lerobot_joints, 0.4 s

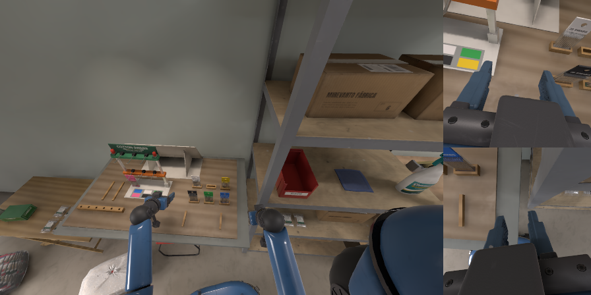R joints 2 -23 134 -1 -82 0, 388 -231 940, 48 -3 -88, -5 -100 1, 31. L joints 3 -2 105 17 -56 -23, 582 186 929, 73 -21 -65, -28 -96 0, 68. Torso joints 743. Base. Head -12 44. Camera 111 -16 1673, 71 -14 -69, -20 -98 0
{"right_j1.pos": 2.3, "right_j2.pos": -23.1, "right_j3.pos": 133.9, "right_j4.pos": -0.7, "right_j5.pos": -82.2, "right_j6.pos": 0.5, "right_grip.pos": 33, "left_j1.pos": 2.9, "left_j2.pos": -2.5, "left_j3.pos": 104.8, "left_j4.pos": 17.2, "left_j5.pos": -55.7, "left_j6.pos": -22.5, "left_grip.pos": 72, "t1.pos": 742.6, "forward.pos": 0.0, "left.pos": 0.0, "turn_left.pos": 0.0, "pan.pos": -11.6, "tilt.pos": 43.7}

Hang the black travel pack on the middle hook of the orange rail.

{"right_j1.pos": 2.3, "right_j2.pos": -23.1, "right_j3.pos": 133.8, "right_j4.pos": -0.6, "right_j5.pos": -82.2, "right_j6.pos": 0.4, "right_grip.pos": 33, "left_j1.pos": -14.2, "left_j2.pos": -6.7, "left_j3.pos": 107.6, "left_j4.pos": 1.7, "left_j5.pos": -51.1, "left_j6.pos": -2.4, "left_grip.pos": 72, "t1.pos": 742.6, "forward.pos": -0.1, "left.pos": -0.1, "turn_left.pos": 0.0, "pan.pos": -11.5, "tilt.pos": 43.7}
